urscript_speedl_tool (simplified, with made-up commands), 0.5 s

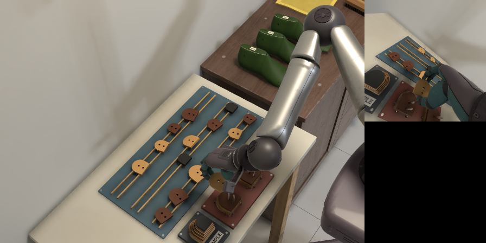R 28 1120 682, -2 100 1, -79 -2 61, 45, tips 15 17 124, 24 76 126, 6 77 125, -10 42 57, -22 41 51. Base. Camera 1211, -5 78 62, 100 6 0

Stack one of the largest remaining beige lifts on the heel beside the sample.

speedl(in_tool([0.005, -0.044, -0.001, 0.00, -0.02, 0.00]), a=5)
rq_move(175)
set_thumb([0.000, 0.000, 0.000])
set_index([0.000, 0.000, 0.000])
set_middle([0.000, 0.000, 0.000])
set_ring([-0.002, 0.001, -0.001])
set_little([-0.001, 0.003, -0.002])
set_base([0.000, 0.000, 0.000])
